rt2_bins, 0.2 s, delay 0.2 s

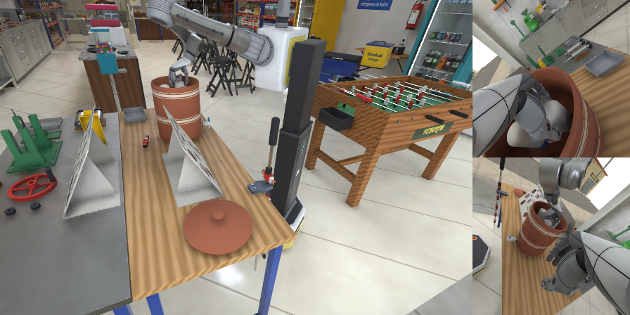R 645 18 1189, 0 0 -100, -27 96 0, 36, tips 14 25 134, 25 77 136, 6 77 136, -11 43 71. L 507 286 1089, 0 -2 -100, -52 -85 1, 38, tips 13 -14 134, 16 -88 135, 7 -47 80, -11 -44 71. Base. Camera -478 1245 1481, 44 -72 -54, -84 -54 4

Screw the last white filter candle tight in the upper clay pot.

0 128 128 128 128 128 128 166 128 128 128 128 128 128 128 128 128 128 128 128 128 128 129 128 128 210 162 128 128 128 128 128 128 128 128 128 128 128 128 128 128 128
